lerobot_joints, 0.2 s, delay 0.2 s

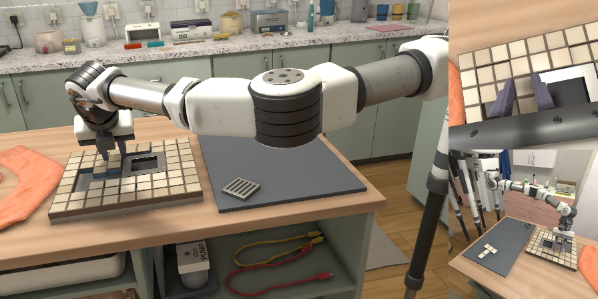R joints -16 85 87 62 74 68 49, 874 -275 47, 1 -51 -86, -100 -1 0, 29. Torso joints 638. Base. Camera 750 516 426, -14 -88 -45, -98 18 -5
{"j1.pos": -16.4, "j2.pos": 84.5, "j3.pos": 87.4, "j4.pos": 61.7, "j5.pos": 73.8, "j6.pos": 68.5, "j7.pos": 48.8, "grip.pos": 26, "t1.pos": 637.7, "forward.pos": 0.0, "left.pos": 0.0, "turn_left.pos": 0.0}

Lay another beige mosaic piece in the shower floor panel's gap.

{"j1.pos": -16.4, "j2.pos": 84.3, "j3.pos": 87.5, "j4.pos": 61.5, "j5.pos": 73.9, "j6.pos": 68.3, "j7.pos": 48.9, "grip.pos": 40, "t1.pos": 637.8, "forward.pos": -0.2, "left.pos": -0.2, "turn_left.pos": 0.0}
